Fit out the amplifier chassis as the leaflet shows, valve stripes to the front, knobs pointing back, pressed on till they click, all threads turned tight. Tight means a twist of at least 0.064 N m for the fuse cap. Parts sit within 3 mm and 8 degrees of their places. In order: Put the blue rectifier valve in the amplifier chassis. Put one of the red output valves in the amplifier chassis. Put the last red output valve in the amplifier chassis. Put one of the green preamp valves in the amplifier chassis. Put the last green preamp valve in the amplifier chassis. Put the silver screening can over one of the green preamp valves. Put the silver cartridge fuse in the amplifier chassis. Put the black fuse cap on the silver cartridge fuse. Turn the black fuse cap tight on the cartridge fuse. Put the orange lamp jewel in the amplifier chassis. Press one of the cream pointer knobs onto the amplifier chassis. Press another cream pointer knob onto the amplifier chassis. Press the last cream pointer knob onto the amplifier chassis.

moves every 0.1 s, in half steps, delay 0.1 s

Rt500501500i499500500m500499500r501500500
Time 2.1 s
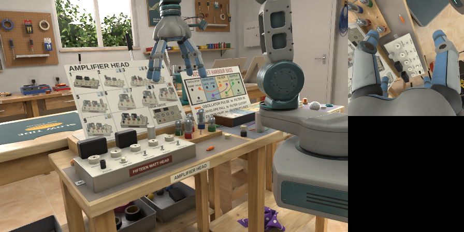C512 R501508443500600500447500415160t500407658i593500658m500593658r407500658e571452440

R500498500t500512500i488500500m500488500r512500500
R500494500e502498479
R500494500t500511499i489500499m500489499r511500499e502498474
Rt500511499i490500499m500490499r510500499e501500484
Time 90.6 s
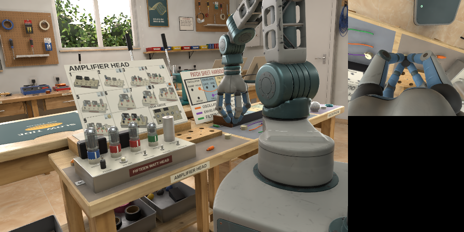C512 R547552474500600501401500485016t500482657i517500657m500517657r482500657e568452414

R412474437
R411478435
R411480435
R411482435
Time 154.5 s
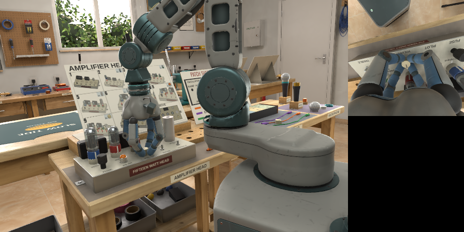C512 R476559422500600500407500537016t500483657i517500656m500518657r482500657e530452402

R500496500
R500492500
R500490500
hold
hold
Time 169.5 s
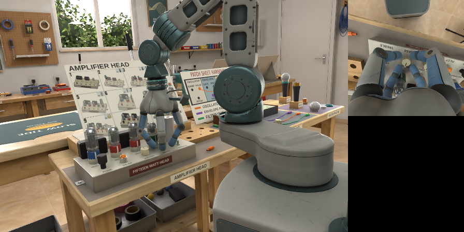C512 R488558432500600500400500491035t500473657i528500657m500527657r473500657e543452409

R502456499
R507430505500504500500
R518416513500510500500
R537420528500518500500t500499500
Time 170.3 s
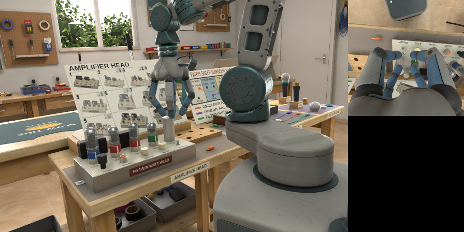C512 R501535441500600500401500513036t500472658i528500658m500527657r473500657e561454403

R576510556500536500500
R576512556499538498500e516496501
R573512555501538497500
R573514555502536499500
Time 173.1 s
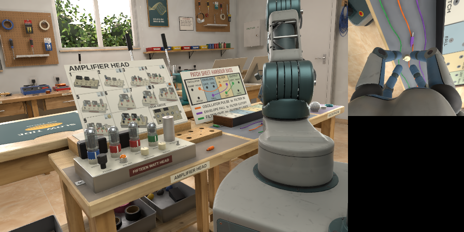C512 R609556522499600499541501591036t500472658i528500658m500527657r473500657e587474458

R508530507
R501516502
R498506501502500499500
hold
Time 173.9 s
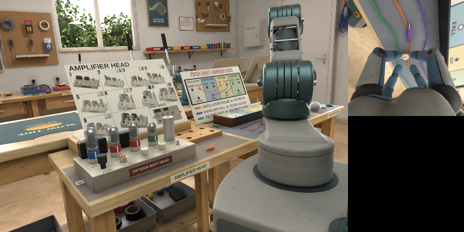C512 R611562524500600500544500590036t500472658i528500658m500527657r473500657e588475459

R502526499
R502534499
R499532498
R500526500
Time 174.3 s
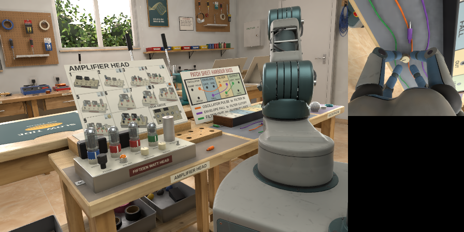C512 R612568524500600500544500590036t500472658i528500658m500527657r473500657e589477460

R500520500
hold
hold
hold
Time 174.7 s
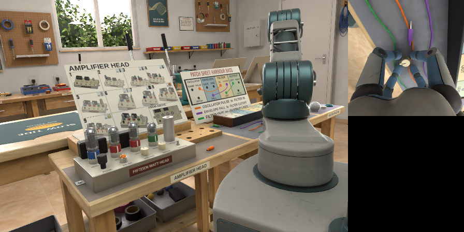C512 R612570524500600500544500590036t500472658i528500658m500527657r473500657e589478461

Rt500505500i495500500m500496500r504500500
hold
Rt500505500i495500500m500496500r504500500
Rt500505500i495500500m500496500r504500500
Rt500505500i495500500m500496500r504500500
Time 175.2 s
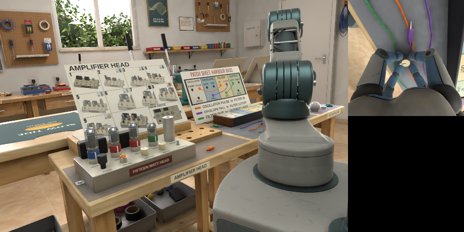C512 R612570524500600500544500590027t500478658i523500658m500523657r477500657e589478461

Rt500505500i495500500m500496500r504500500
Rt500505500i495500500m500496500r504500500
Rt500503499i496500498m500497499r503500499
Rt500506496i490500494m500490495r510500495
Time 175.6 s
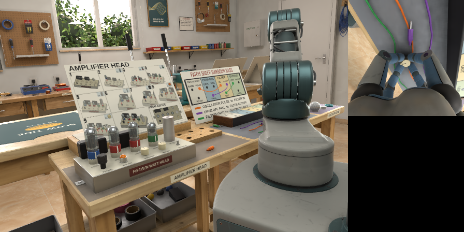C512 R612570524500600500544500590020t500482658i519500658m500521658r480500658e589478461

R500502500t500511493i483500490m500484491r516500491
R499490498500498500500t500512493i482500490m500483490r518500490
R496466497500496500500i483500491m500484491r517500491e503486487
R488446490500490500500t500510495m500484492r516500492
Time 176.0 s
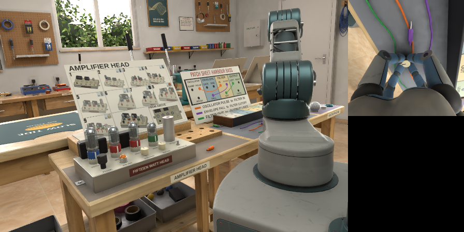C512 R611569523500600500543500590017t500483657i517500657m500519656r481500657e589477460

R477434481500478500500
R461438473500470500500
R455452469500466500500
R454466467498464501500
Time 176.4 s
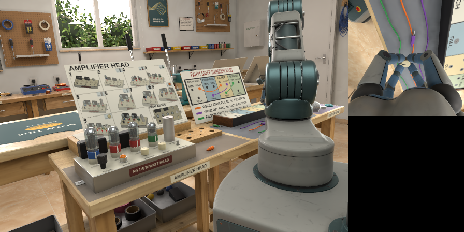C512 R606556519500600501528499596017t500483657i517500657m500519656r481500657e584468452

R454476467498462501500
R453482466498462501500
R453486466498462501500
R454488467500464500500
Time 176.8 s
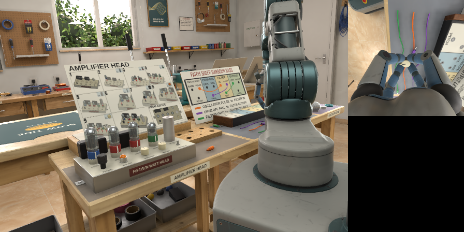C512 R596551512500600500500500600017t500483657i517500657m500519656r481500657e580462444

R454490467500464500500
R456490466498462501500
R456490466498462501500
R454490467498464501500
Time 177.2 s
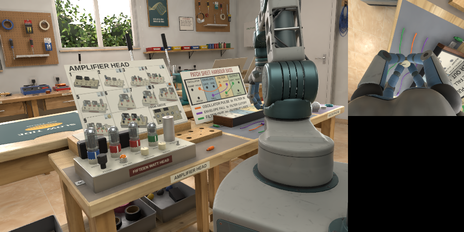C512 R586549505500600500472500596017t500483657i517500657m500519656r481500657e575457437

R454490467500464500500
R454490467500462500500
R456490466497464499500
R456490466497464499500
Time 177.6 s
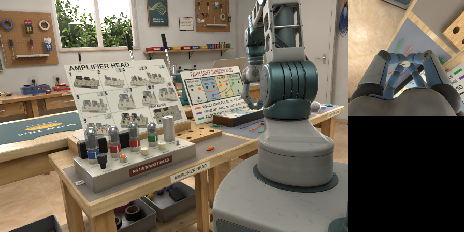C512 R577547498500600501447499585017t500483657i517500657m500519656r481500657e572454430

R454490467498462501500e497492468
R453490466498462501500
R455490465500464500500
R454492467500464500500
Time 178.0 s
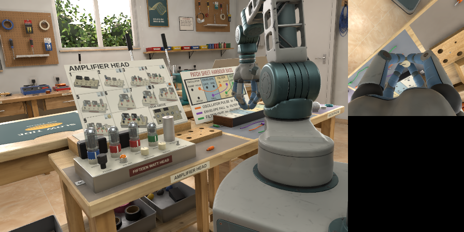C512 R567545490500600500426500567017t500483657i517500657m500519656r481500657e570453422

R454490467498464501500
R454490467498462501500
R454490467500462500500
R454490467500464500500
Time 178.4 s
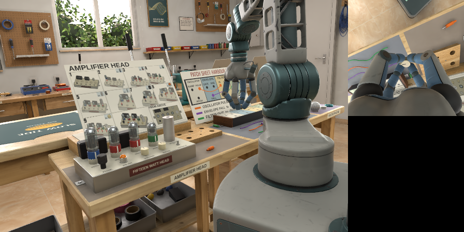C512 R557543483500600500410500544017t500483657i517500657m500519656r481500657e569452416

R456490466498464501500
R456490466498462501500
R454490467498462501500
R454490467500464500500
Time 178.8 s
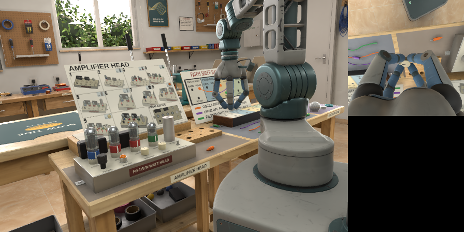C512 R548541476500600500402500518017t500483657i517500657m500519656r481500657e569452411

R454492467500464500500
R454490467498464501500
R456490466498462501500
R454490467500462500500
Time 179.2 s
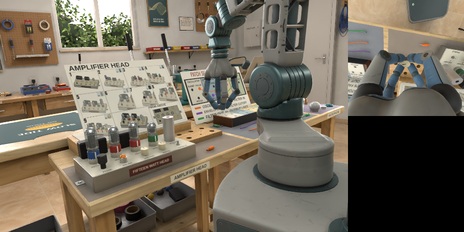C512 R538539469500600500400500491017t500483657i517500657m500519656r481500657e569452407

R454490467500464500500r517500491
R453492466498464501500
R456492466498464501500
R456490466498462501500
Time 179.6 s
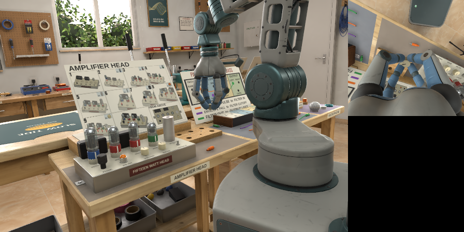C512 R528537462500600500407500464017t500483657i517500657m500519656r481500657e569452405

R454490467500462500500
R454490467500464500500
R454490467498464501500
R454494467498462501500
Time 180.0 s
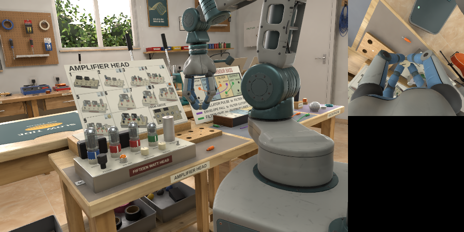C512 R518535454500600500420501440017t500483657i517500657m500519656r481500657e568453405

R454498467500462500500
R454502467500464500500
R456508466498464501500
R456524466498464501500
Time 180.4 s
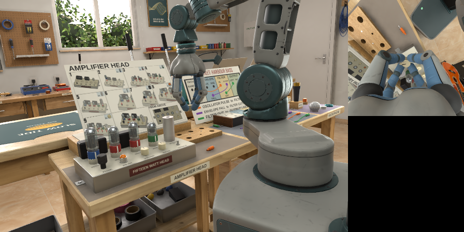C512 R509535447501600500439500420017t500483657i517500657m500519656r481500657e565453407

R457544468501464502500
R464558473501470502500
R477566482500482500500
R489562492498492501500
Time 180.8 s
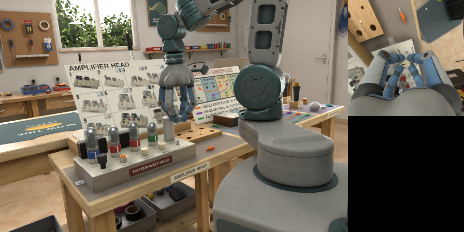C512 R500545441500600500460500408017t500483657i517500657m500519656r481500657e558452411

R496546497
R500526500501500502500
R501510502
hold
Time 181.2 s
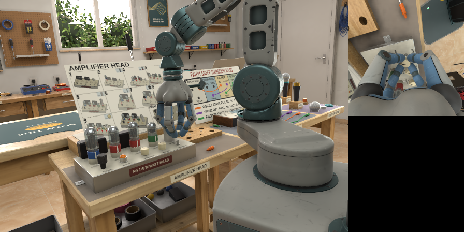C512 R500553440500600500462500407017t500483657i517500657m500519656r481500657e555452412

hold
R500500500
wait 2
R503502501500494500500
R504504503500490500500
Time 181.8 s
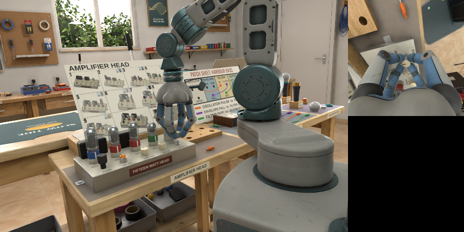C512 R500553441500600500462500407017t500483657i517500657m500519656r481500657e555452412

R504510503500492500500
R503514501500496500500
R502518499
R500516500
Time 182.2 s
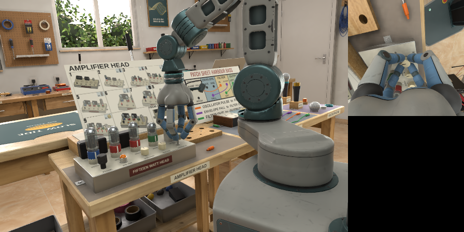C512 R500556441500600500467500406017t500483657i517500657m500519656r481500657e554452413

R500510500
hold
hold
hold
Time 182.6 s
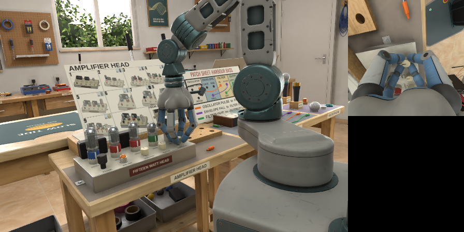C512 R500558441500600500467500406017t500483657i517500657m500519656r481500656e553452413

R500508500t500513493i478501487m500477487r524501486
R500516500t500515493i476501486m500475486r525501485
R501520502t500515492m500475485r525501484
R501520502i476501486r525501485e491502513
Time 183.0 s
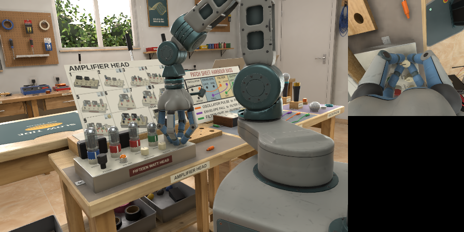C512 R500559441500600500467500406016t500483656i517500657m500518656r482500656e552452414

R501520502t500516491i475500485m500476486r523500486
hold
R503508501
R503500501
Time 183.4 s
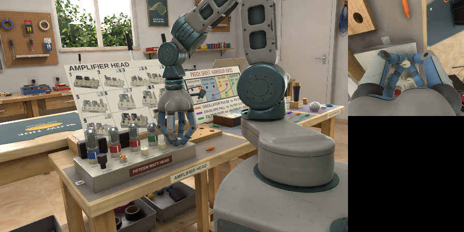C512 R500559441499600500467500406016t500484656i517500657m500518656r482500655e553452415

R501496502
R501490502
hold
hold
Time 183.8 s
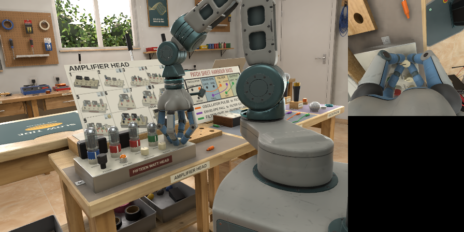C512 R500559441500600500467500406016t500484656i517500657m500519656r482500656e553452415

Rt500512494i481500489m500481490r518500490
Rt500504498i493500497m500493497r506500497
R501490502t500499500i501500500m500501500r499500500
Rt500497500i503500500m500503500r497500500
Rt500496499i504500499m500504499r496500499
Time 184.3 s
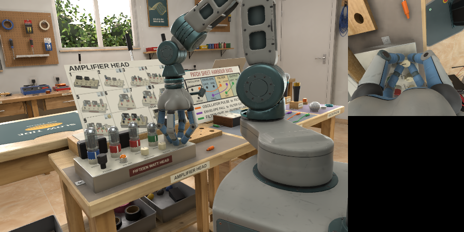C512 R500558441500600500467500406021t500481657i520500657m500522657r479500656e553452414

hold
Rt500498500i502500500
Rt500498501i503500501r500500501
Rt500497501m500501501r500500501
Rr499500501
R500496500t500498501i502500500m500501501r499500501
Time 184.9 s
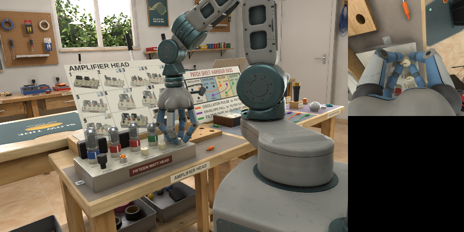C512 R500558441500600500467500406029t500476657i524500657m500524657r476500656e554452414

R500478500r498500501
R501454497i501500500
R507428492
R519412484
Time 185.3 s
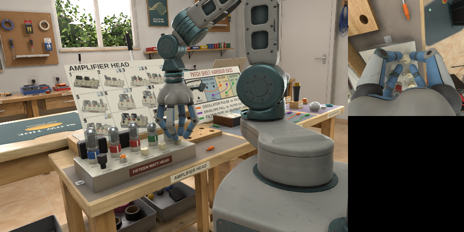C512 R500551441500600500467500406031t500475658i525500657m500525657r475500657e559452412

R536412470
R551424458e582512476
R555444454
R552462457
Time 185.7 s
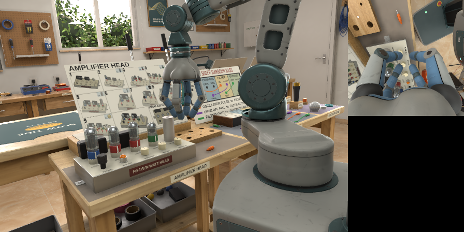C512 R509533434499600501467501406031t500475658i525500657m500525657r475500657e577455406

R541478466
R528486476
R516494487
hold
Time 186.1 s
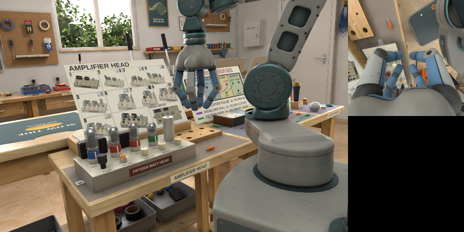C512 R516529428499600501467500406031t500475658i525500657m500525657r475500657e585458405

hold
hold
hold
hold
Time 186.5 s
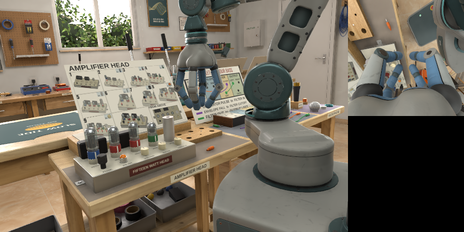C512 R517529427500600500467500406031t500475658i525500657m500525657r475500657e585457404

hold
hold
hold
hold
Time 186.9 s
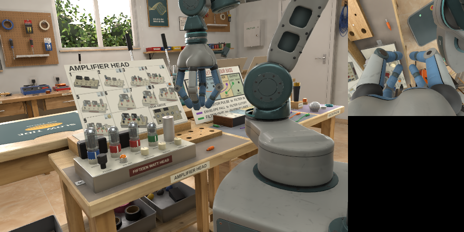C512 R517529427500600500467500406031t500475658i525500657m500525657r475500657e585457404

hold
hold
hold
hold
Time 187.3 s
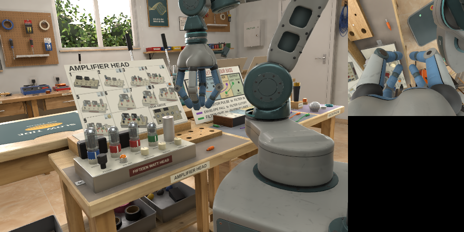C512 R517529427500600500467500406031t500475658i525500657m500525657r475500657e585457404

done
